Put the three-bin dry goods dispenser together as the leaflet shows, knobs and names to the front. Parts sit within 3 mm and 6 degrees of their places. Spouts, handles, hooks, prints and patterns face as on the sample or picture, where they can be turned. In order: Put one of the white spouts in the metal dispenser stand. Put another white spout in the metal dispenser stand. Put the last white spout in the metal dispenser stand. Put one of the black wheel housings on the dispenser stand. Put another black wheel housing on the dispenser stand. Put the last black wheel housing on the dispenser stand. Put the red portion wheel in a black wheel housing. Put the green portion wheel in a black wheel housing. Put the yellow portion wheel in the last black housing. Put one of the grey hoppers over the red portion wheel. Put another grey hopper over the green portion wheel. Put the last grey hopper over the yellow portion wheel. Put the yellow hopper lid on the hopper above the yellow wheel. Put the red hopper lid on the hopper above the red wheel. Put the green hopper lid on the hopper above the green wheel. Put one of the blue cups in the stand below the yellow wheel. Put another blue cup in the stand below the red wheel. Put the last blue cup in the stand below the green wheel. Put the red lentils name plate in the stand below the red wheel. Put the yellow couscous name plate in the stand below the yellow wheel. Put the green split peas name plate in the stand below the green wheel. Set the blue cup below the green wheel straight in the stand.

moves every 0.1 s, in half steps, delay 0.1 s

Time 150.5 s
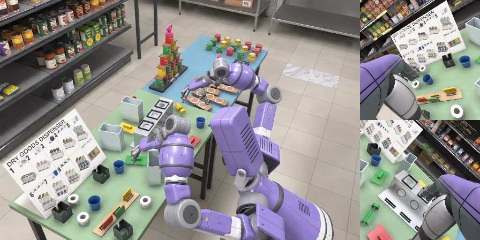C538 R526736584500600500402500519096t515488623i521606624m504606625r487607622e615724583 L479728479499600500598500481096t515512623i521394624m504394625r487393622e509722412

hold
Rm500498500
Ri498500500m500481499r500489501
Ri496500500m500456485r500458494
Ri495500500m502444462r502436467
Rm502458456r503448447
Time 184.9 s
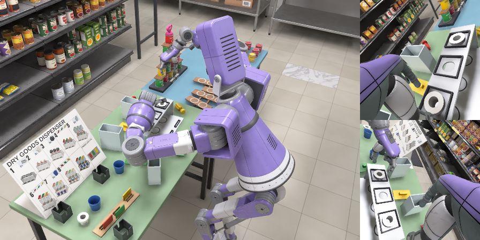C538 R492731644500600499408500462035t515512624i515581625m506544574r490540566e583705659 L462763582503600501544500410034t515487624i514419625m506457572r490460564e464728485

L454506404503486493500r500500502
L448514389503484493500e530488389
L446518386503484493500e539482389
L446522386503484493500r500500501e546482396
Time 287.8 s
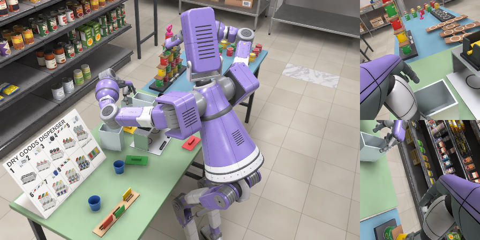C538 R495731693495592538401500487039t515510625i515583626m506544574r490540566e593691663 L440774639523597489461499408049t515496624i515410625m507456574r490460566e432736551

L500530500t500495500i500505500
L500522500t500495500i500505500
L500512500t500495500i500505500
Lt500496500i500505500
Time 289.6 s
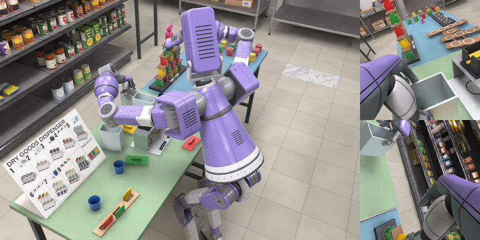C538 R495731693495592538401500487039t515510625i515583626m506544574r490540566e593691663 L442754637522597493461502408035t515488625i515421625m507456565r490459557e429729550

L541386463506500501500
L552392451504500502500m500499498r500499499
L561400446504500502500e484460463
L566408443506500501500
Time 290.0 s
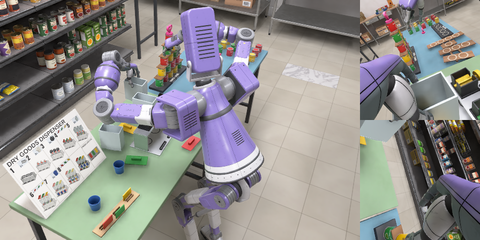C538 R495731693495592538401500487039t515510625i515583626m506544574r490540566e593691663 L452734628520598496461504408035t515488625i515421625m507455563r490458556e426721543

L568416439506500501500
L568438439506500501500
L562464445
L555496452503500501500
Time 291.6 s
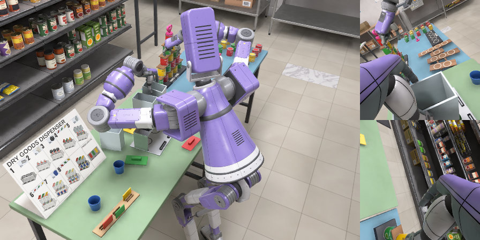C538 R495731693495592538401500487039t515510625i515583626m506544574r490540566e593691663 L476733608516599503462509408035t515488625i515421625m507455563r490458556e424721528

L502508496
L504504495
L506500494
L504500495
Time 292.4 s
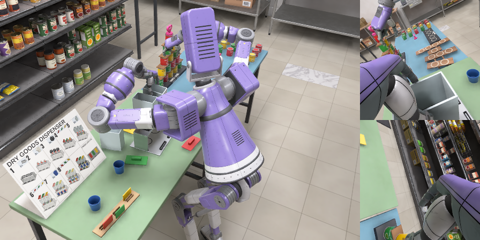C538 R495731693495592538401500487039t515510625i515583626m506544574r490540566e593691663 L475735610520598494462502408035t515488625i515421625m507455563r490458556e424722531

L490506518
L497502507496500498500
L500498500500500500500
hold
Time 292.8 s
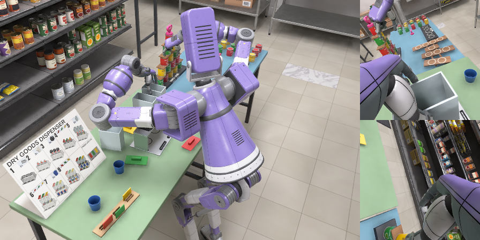C538 R495731693495592538401500487039t515510625i515583626m506544574r490540566e593691663 L475736611522597490462499408035t515488625i515421625m507455563r490458556e424722534

L500500500t501486498i501514498r500499500
Lt500495500i500505500r500499500
L500502500t500501500i500499500r500501500
Lt500501500i500499500r500501500
L500500500t500502500i500498500
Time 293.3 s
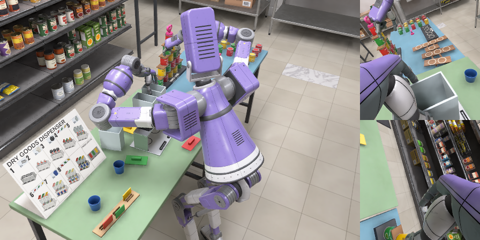C538 R495731693495592538401500487039t515510625i515583626m506544574r490540566e593691663 L475736611522597491462500408038t515490625i515419626m507455563r490458556e424722534

L500490500t500502500i500498500
L500480500t500505500i500494500m500501502r500500502
L500468500t500510500i500489500m500501505r500501505
L498460497t500510500i500488500m500502507r500501505
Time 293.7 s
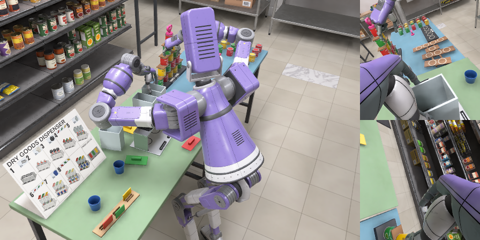C538 R495731693495592538401500487039t515510625i515583626m506544574r490540566e593691663 L474731611522597491462500408049t514497625i515410626m507456566r490459559e424720535

L486462485500498500500m500501507r500501506
L471464469m500500506r500501505
L454458449499496498500r500501504
L439454432499494498500e496476425
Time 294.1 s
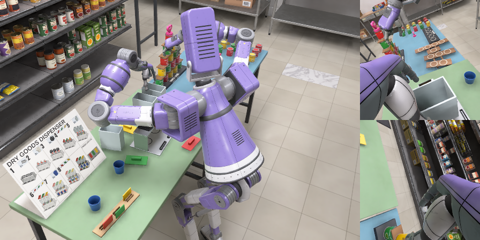C538 R495731693495592538401500487039t515510625i515583626m506544574r490540566e593691663 L467722602523597491465500407056t514502625i515404626m507457573r490460565e423716529

L424466427500494500500m500500501r500500501
L417488431500494500500
L405518439499494498500r500500501
L399546447499494498500
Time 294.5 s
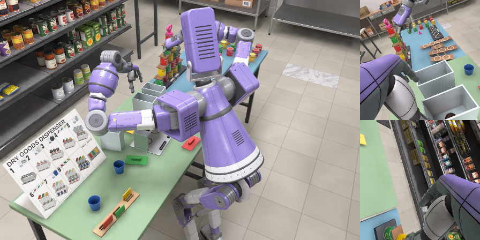C538 R495731693495592538401500487039t515510625i515583626m506544574r490540566e593691663 L448722588524597493469501405056t514502625i515404626m507457574r490460566e425715510

L398566457498494501500
L402578464498494501500
L412588472500492500500e517504454
L423596475500492500500
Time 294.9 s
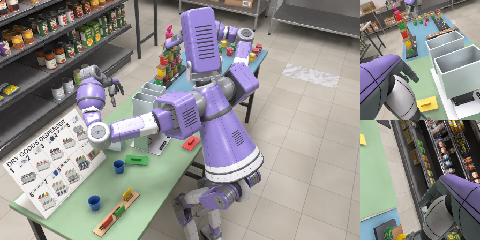C538 R495731693495592538401500487039t515510625i515583626m506544574r490540566e593691663 L430737581525597494474501404056t514502625i515404626m507457574r490460566e429718496

L441604480498494501500
L462608488498494501500
L482602494
L496584498500496500500
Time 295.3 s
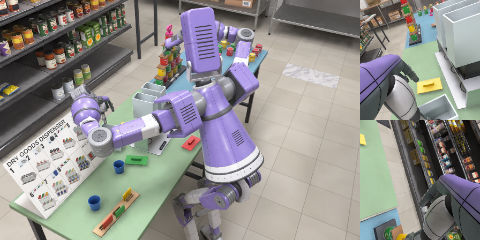C538 R495731693495592538401500487039t515510625i515583626m506544574r490540566e593691663 L420760578525597494478500403056t514502625i515404626m507457574r490460566e431722492

L500558500
L500536500501498502500
L500516500
hold
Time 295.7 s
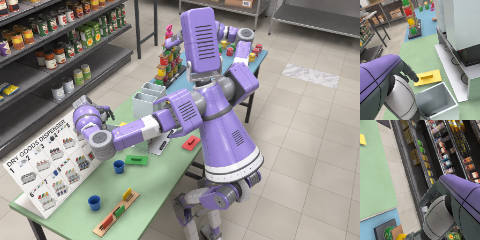C538 R495731693495592538401500487039t515510625i515583626m506544574r490540566e593691663 L420769578525597495479500402056t514502625i515404626m507457574r490460566e432723491

L500500500
hold
L500502500t500498500i500502500
L501510502t500496500i500504500
L501518502
L501528502t500496500i500504500
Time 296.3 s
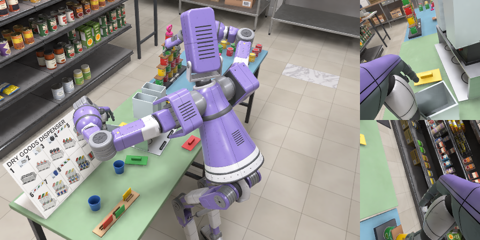C538 R495731693495592538401500487039t515510625i515583626m506544574r490540566e593691663 L420771578525597495479500402051t515499625i515408626m507457574r490460566e432724491

L500534500t500496500i500504500
L500530500t500496500
L500522500t500496500i500504500
L500512500t500496500i500504500
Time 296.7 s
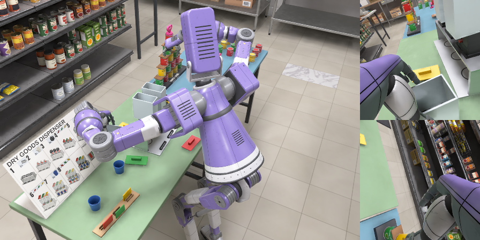C538 R495731693495592538401500487039t515510625i515583626m506544574r490540566e593691663 L420777578525597495479500402046t515495625i515412626m507457574r490460566e432726492

L500504500t500496500
Li500504500
Lt500497500i500504500
Lt500497500i500504500
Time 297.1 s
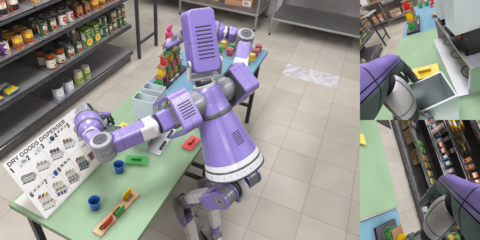C538 R495731693495592538401500487039t515510625i515583626m506544574r490540566e593691663 L420778578525597495479500402038t515490625i515418626m507457574r490460566e432726492

Lt500497500i500504500
Lt500501500i500505500
Lt501497500
Lt501490499i501510499m500500498r500500497
Lt501482498i502515498m500500497
Lt501482498i502516498m500500497r500500497
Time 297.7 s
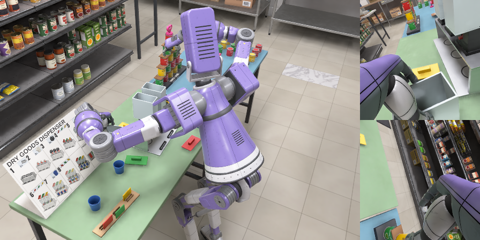C538 R495731693495592538401500487039t515510625i515583626m506544574r490540566e593691663 L420778578525597495479500402035t515489624i515421626m507457572r490460564e432726492

Lt501480498i502518497m500500497r500500497
L500498500m500500497r500500497
L500490500m500500497
L500476500m500500497r500499497
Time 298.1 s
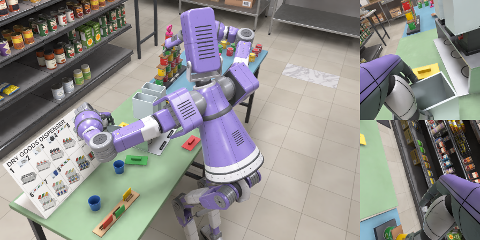C538 R495731693495592538401500487039t515510625i515583626m506544574r490540566e593691663 L420777578525597495479500402035t515488625i515421626m507457568r490460561e432726491

L500454500
L501432502m500500497r500499497
L501408502500502500500
L500388500e493470507
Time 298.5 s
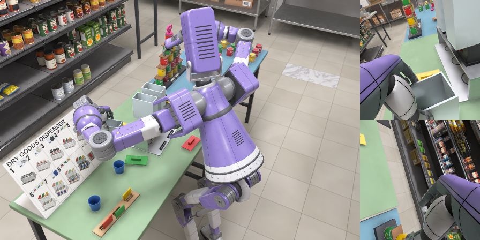C538 R495731693495592538401500487039t515510625i515583626m506544574r490540566e593691663 L421760578525597495479500402035t515488625i515421626m507456565r490459557e432723491

L500376500503504501500m500499498r500499498
L502378499503504501500
L503376501
L504374502501504502500
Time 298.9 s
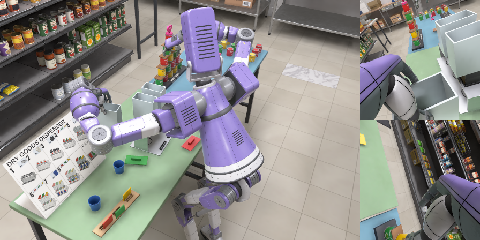C538 R495731693495592538401500487039t515510625i515583626m506544574r490540566e593691663 L421732578524597496476502403035t515488625i515421626m507456563r490458556e429717495

L509372506503504501500
L514376510503504501500
L522380517e482456565
L531382523501504502500
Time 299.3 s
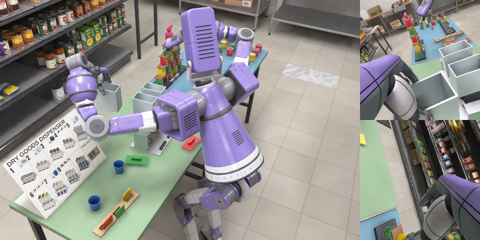C538 R495731693495592538401500487039t515510625i515583626m506544574r490540566e593691663 L424708580523597497474503403035t515488625i515421626m507455563r490458556e425710508

L542388530503504501500
L555394539503504501500
L567406548503504501500e506432562
L575420557e512432554
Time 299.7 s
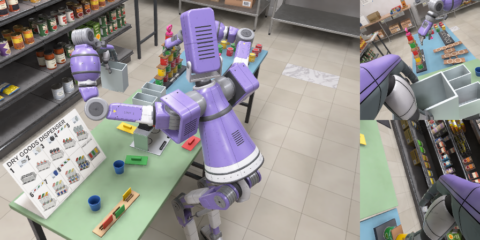C538 R495731693495592538401500487039t515510625i515583626m506544574r490540566e593691663 L437683590522598498471504404035t515488625i515421626m507455563r490458556e424697524

L585440565503504501500
L592462572504504502500
L591492575504502502500
L591518575503504501500
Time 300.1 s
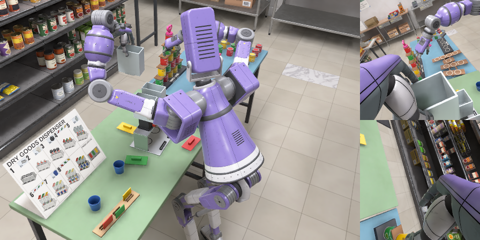C538 R495731693495592538401500487039t515510625i515583626m506544574r490540566e593691663 L457677607520598499468505405035t515488625i515421626m507455563r490458556e427689538

L587540573503504501500e508510547
L582558572504502500500e505518539
L577572568504502500500e505534546
L571582565503504501500e507546552
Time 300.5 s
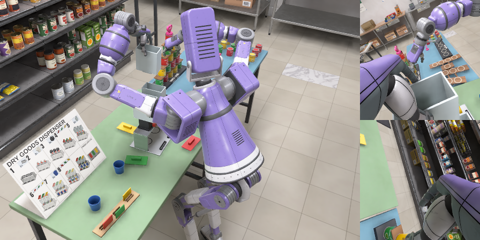C538 R495731693495592538401500487039t515510625i515583626m506544574r490540566e593691663 L473688620519598500466506406035t515488625i515421626m507455563r490458556e429693549

L564590557503504501500e505548542
L553600547504502500500
L535608530504502500500
L516608514503504501500
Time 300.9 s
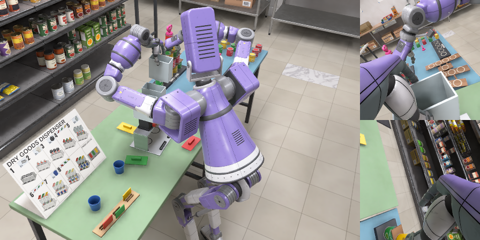C538 R495731693495592538401500487039t515510625i515583626m506544574r490540566e593691663 L485713631518598502463508407035t515488625i515421626m507455563r490458556e430704556

L505602504
L501580502503502501500
L500558500e494530483
L499536498
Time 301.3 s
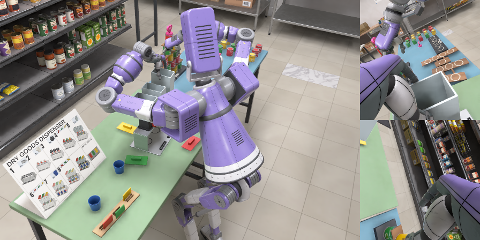C538 R495731693495592538401500487039t515510625i515583626m506544574r490540566e593691663 L486730632518598502462509408035t515488625i515421626m507455563r490458556e428715553

L497514499
hold
hold
L499506498499498503500
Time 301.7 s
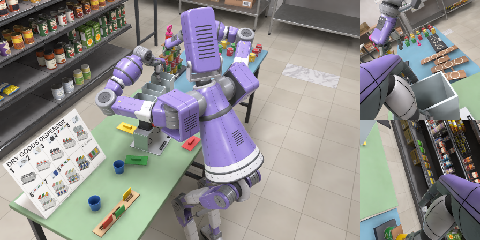C538 R495731693495592538401500487039t515510625i515583626m506544574r490540566e593691663 L485731632518598502462509408035t515488625i515421626m507455563r490458556e428716552

L498512497500498504500
L498514497502500503500
L499510498
L502506496
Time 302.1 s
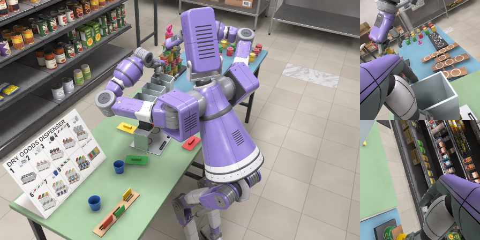C538 R495731693495592538401500487039t515510625i515583626m506544574r490540566e593691663 L485733631516599503462509408035t515488625i515421626m507455563r490458556e428717551

L506502494
L506500494
L504500495
L500504500496500498500t502481497i501518497r500499500
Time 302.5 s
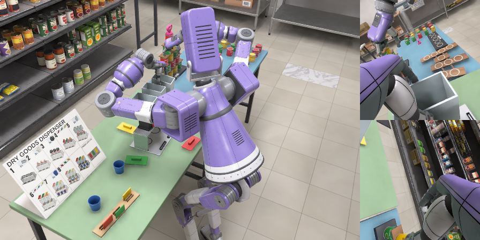C538 R495731693495592538401500487039t515510625i515583626m506544574r490540566e593691663 L486734630516599503462509408035t515488625i515421626m507455563r490458556e428718551

L495506510491500496500
L490508522484500493500
L489508528480502491500
L492506517487502494500
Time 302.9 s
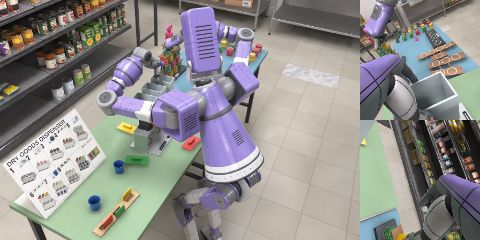C538 R495731693495592538401500487039t515510625i515583626m506544574r490540566e593691663 L484736633521598493462501408035t515488624i515421626m507455563r490457556e429718556

hold
hold
L500498500
Lt501486498i502514498
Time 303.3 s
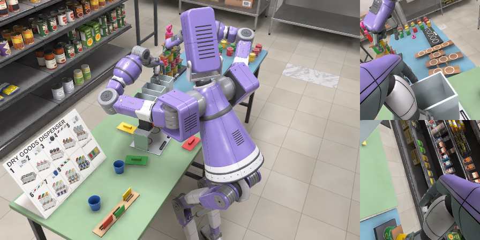C538 R495731693495592538401500487039t515510625i515583626m506544574r490540566e593691663 L484736634522597491462500408035t515488624i515421626m507455563r490457556e430718557

L500502500t500495500i500505500
L500502500t500501500i500499500
Lt500501500i500499500
Lt500501500i500498500
L500490500t500502500i500498500
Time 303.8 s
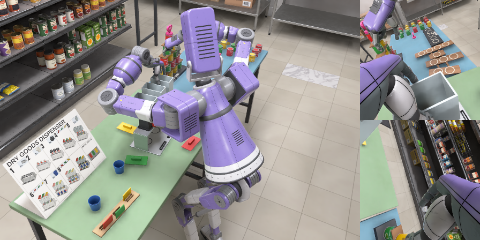C538 R495731693495592538401500487039t515510625i515583626m506544574r490540566e593691663 L484736634522597491462500408038t515490624i515419626m507455563r490457556e430718557

L500476500t500505500i500494500m500500502r500501502
L500456500501504502500t500510500i500489500m500501506r500501505
L500438500501508502500t500510500i500488500m500502507r500503507
L500424500502512503500m500501507r500502507
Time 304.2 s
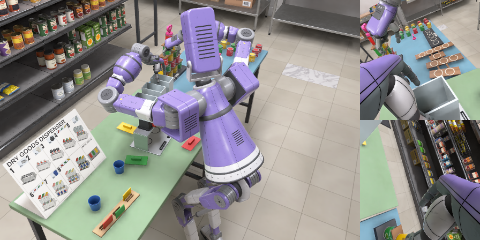C538 R495731693495592538401500487039t515510625i515583626m506544574r490540566e593691663 L484729634521597491460500408049t515497625i514410626m507456567r490458559e430713559

L497422499501514506500m500500505r500501505
L481436500502506511500m500499504r500500503e506448506
L461458501506494517500e498454489
L434478503507482526500r500500501
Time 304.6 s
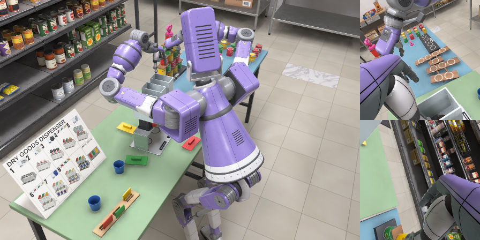C538 R495731693495592538401500487039t515510625i515583626m506544574r490540566e593690663 L479713634512599493456499410057t515502624i514405626m507456574r490460565e432703560

L415494503506474532500
L404502505506468536500
L400514506504464540500
L398520507501464539500
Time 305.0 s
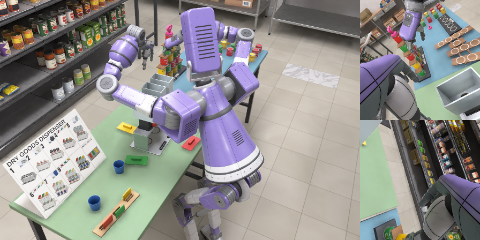C538 R495731693495592538401500487039t515510625i515583626m506544574r490540566e593691663 L458714635486599496479493402057t515502624i514405626m507456574r490460566e430698555

L397524508498464539500
L398528509494464539500
L399530511491464539500
L397534512490464537500
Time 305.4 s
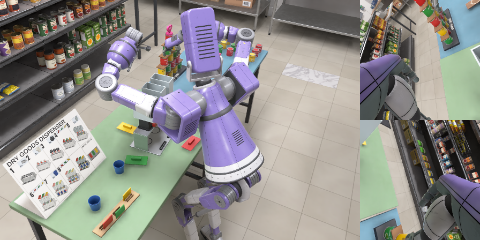C538 R495731693495592538401500487039t515510625i515583626m506544574r490540566e593691663 L437718636464593487505488401057t515502624i514405626m507456574r490460566e430696554

L395538509487466536500e510494520
L394544507484474536500
L397548505485484533500
L408556496487498529500
